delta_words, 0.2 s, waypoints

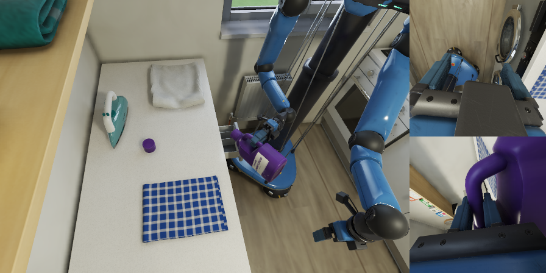R 260 808 495, -77 12 -63, 15 99 0, 24. L 441 722 100, 0 100 0, -100 0 -2, 94. Camera 907, 4 84 54, 100 -5 0

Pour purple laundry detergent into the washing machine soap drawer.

R up 3 away 1 tipnear 1 tipright 1 close 22 L up 1 away 1
